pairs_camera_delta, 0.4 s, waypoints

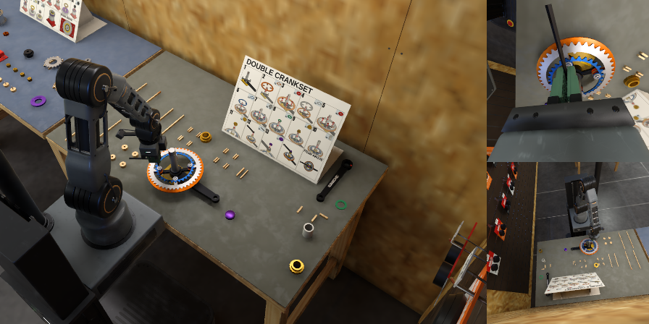R -293 -13 1506, 0 63 78, 3 -78 63, 4. Base. Camera 1273, 0 -63 -78

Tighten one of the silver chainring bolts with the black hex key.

position x=+1 y=+6 z=+4 rotation rx=+0.4 ry=-7.6 rz=-9.3 grip=-4 | base forward=+0 left=+0 turn_left=+0.0
